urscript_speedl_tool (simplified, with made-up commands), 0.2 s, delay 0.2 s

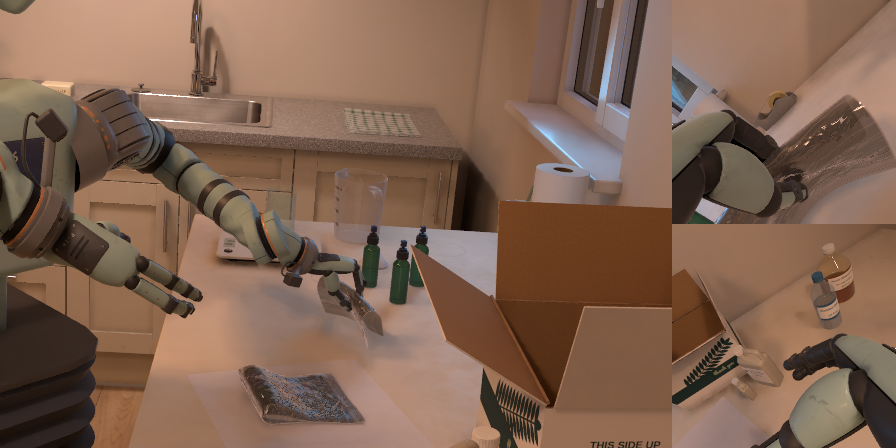R -145 343 909, 40 44 80, 76 34 -56, 81, tips 13 -10 103, 18 89 104, 3 90 105. L 80 649 1628, 37 92 15, -85 40 -35, 0, tips 13 -33 104, 18 -46 106, 4 -46 105. Camera 717, 2 30 95, 100 -8 0

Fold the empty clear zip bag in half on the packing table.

right: speedl(in_tool([0.000, -0.003, 0.000, 0.00, 0.00, 0.00]), a=5)
right: rq_move(0)
right: set_thumb([0.000, 0.000, 0.000])
right: set_index([0.000, 0.000, 0.000])
right: set_middle([0.000, 0.000, 0.000])
left: speedl(in_tool([-0.199, 0.048, -0.033, 0.37, 0.00, -0.02]), a=5)
left: rq_move(253)
left: set_thumb([0.000, 0.000, 0.000])
left: set_index([0.000, 0.000, 0.000])
left: set_middle([0.000, 0.000, 0.000])
